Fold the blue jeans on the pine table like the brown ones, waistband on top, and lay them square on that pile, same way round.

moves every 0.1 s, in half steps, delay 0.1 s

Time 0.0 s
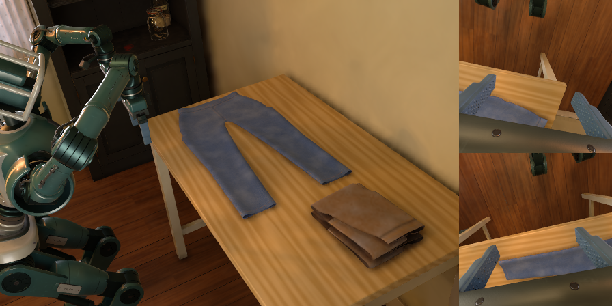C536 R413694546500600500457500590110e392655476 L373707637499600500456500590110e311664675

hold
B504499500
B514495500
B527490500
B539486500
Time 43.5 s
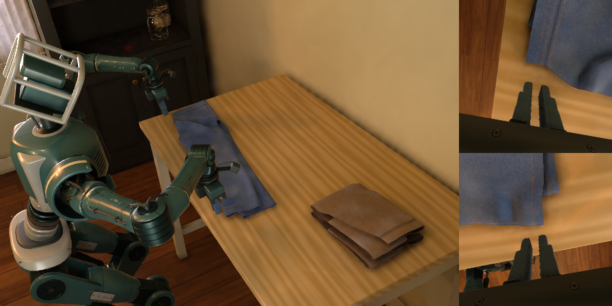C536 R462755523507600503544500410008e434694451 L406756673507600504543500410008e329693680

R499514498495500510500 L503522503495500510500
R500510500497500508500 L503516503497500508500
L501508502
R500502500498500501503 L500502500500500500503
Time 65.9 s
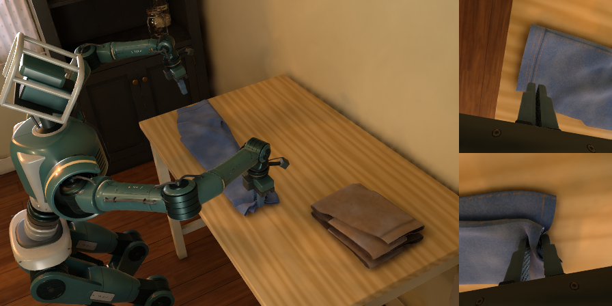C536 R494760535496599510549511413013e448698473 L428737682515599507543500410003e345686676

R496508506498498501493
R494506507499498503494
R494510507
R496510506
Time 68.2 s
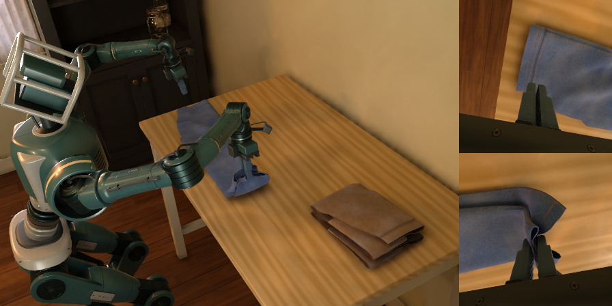C536 R487742549506599485548483414008e449686490 L428737682515599507543500410003e345686676

R480480538482500492500
R480484538482498492500
R480488538484498491500
R481490533486500492500
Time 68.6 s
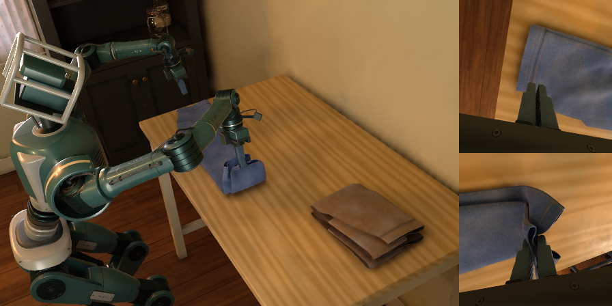C536 R482737558513595470547468418008e448681505 L428737682515599507544500410003e345686676

R484492530487500494500
R486494525489500494500
R490496519492500495500
R494498511495500498500
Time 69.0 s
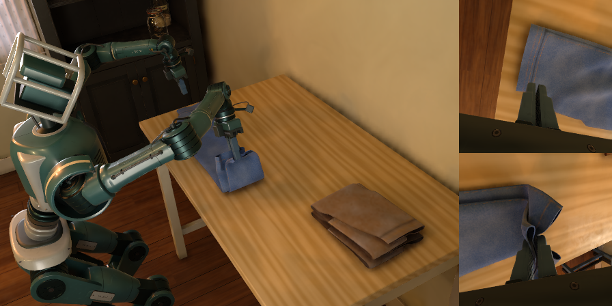C536 R479736564518591462545458421008e447680514 L428737682515599507544500410003e345686676

hold
hold
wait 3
R501500502
R497500510495500498500
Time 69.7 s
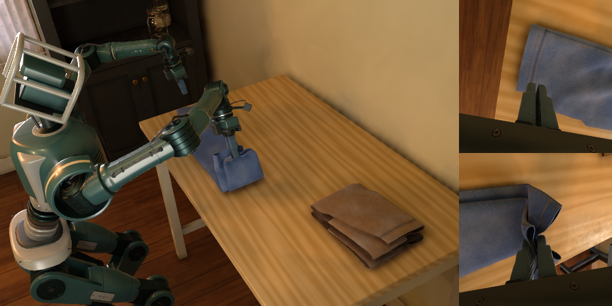C536 R478736565518590460545457422008e447680515 L428737682515599507543500410003e345686676

R491502516492500495500
R488504524488500492500e485494544
R486504529484500491500e478492558
R483504534482500492500e472494567
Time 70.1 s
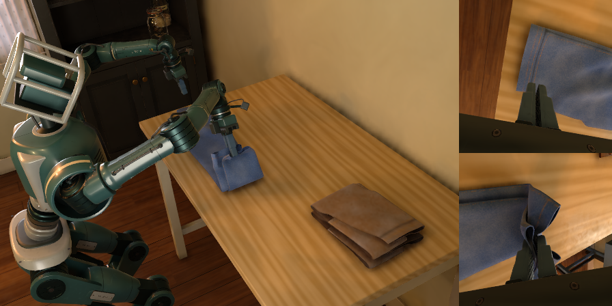C536 R476736569522586454543449425008e444680524 L428737682515599507544500410003e345686676

R483508534481500490500e470502567
R483512534481500490500
R481516533484498491500
R482518531484498491500
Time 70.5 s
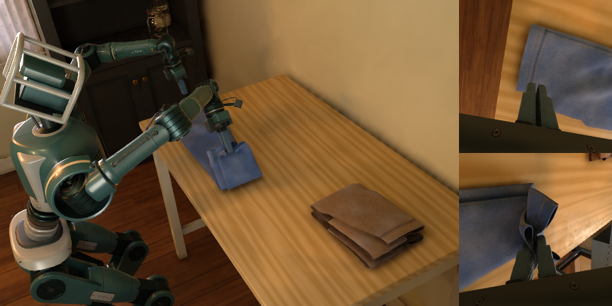C536 R473738577527577442539437433008e438682538 L428737682515599507544500410003e345686676

R484522530484500491500
R486526529484500493500
R485528527486500492500
R487528522489500494500
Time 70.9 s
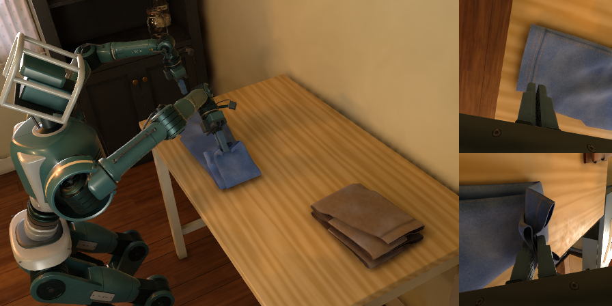C536 R469743583531568434536427442008e432690550 L428737682515599507544500410003e345686676

R488526520490500495500
R491522516492500497500
R494518511495498498500
R498510505
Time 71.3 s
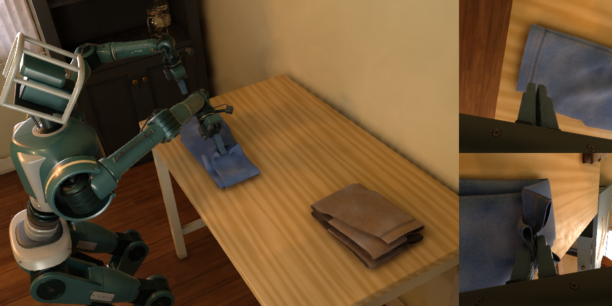C536 R467749587533563429533422447008e428697556 L428737682515599507544500410003e345686676

R499504503499500498500
hold
hold
hold
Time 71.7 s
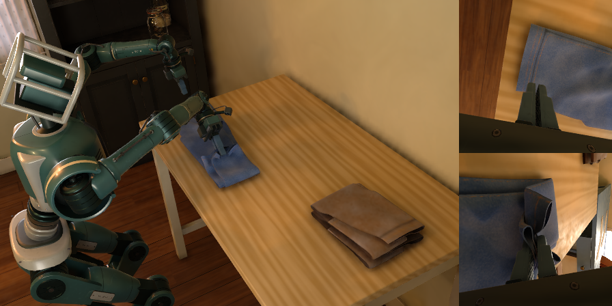C536 R467750588534562429532421447008e427697557 L428737682515599507543500410003e345686676

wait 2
R500500500501500502506
R499500503501500502514
R499500503501500502500
R497502503503500501509
R499502503
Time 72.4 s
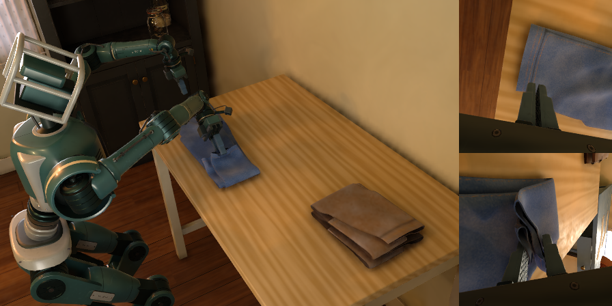C536 R466750588533563429534422447026e427697557 L428737682515599507544500410003e345686676

R500500504503500501505
hold
R497500503503500501500
R495500508507500502500
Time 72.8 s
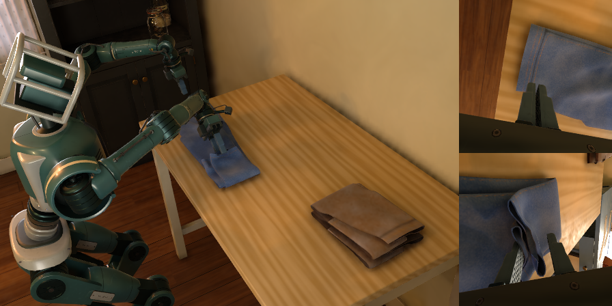C536 R466750589533564431534424445034e427697557 L428737682515599507544500410003e345686676

R493496516512498504500
R489494521516498507500
R488492524521498509500
R487488527523498508500
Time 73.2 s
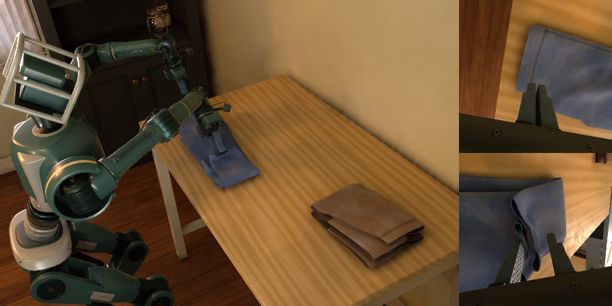C536 R464749592531572438537431439034e428694555 L428737682515599507543500410003e345686676

R487486527524498508500
R486486525524498508500
R487484522524498508500
R487480522524498508500
